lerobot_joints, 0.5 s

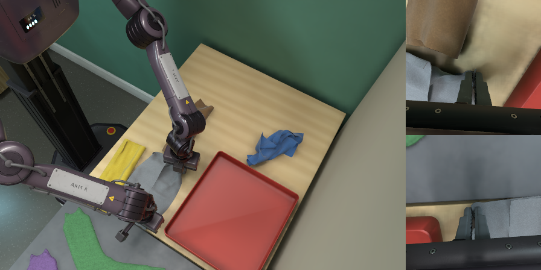R joints 53 22 -82 45 -60 -19 14, 528 -204 814, 0 0 -100, -100 -3 0, 4. L joints 53 -7 -80 23 -59 -26 35, 517 13 814, 0 0 -100, 96 27 0, 4. Torso joints 907. Base. Camera 817 -381 1957, -24 42 -88, 85 53 2
{"right_j1.pos": 52.8, "right_j2.pos": 21.7, "right_j3.pos": -81.6, "right_j4.pos": 44.7, "right_j5.pos": -59.7, "right_j6.pos": -18.9, "right_j7.pos": 13.6, "right_grip.pos": 4, "left_j1.pos": 53.1, "left_j2.pos": -7.3, "left_j3.pos": -79.6, "left_j4.pos": 22.6, "left_j5.pos": -58.8, "left_j6.pos": -25.7, "left_j7.pos": 35.2, "left_grip.pos": 4, "t1.pos": 906.9, "forward.pos": 0.0, "left.pos": 0.0, "turn_left.pos": 0.0}

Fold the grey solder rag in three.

{"right_j1.pos": 52.0, "right_j2.pos": 22.8, "right_j3.pos": -81.6, "right_j4.pos": 46.7, "right_j5.pos": -59.4, "right_j6.pos": -19.4, "right_j7.pos": 14.2, "right_grip.pos": 0, "left_j1.pos": 52.2, "left_j2.pos": -5.8, "left_j3.pos": -80.1, "left_j4.pos": 26.1, "left_j5.pos": -58.6, "left_j6.pos": -26.9, "left_j7.pos": 37.0, "left_grip.pos": 6, "t1.pos": 906.3, "forward.pos": -0.1, "left.pos": -0.2, "turn_left.pos": 0.0}
